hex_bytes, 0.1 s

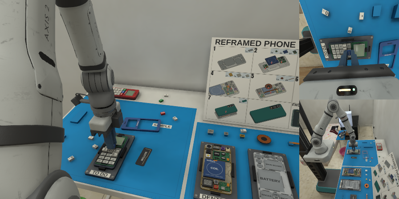R -144 475 503, 1 100 -1, 26 1 97, 11. Camera 518, -3 54 84, 100 6 0

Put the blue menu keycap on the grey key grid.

8057F9803800800800EC7
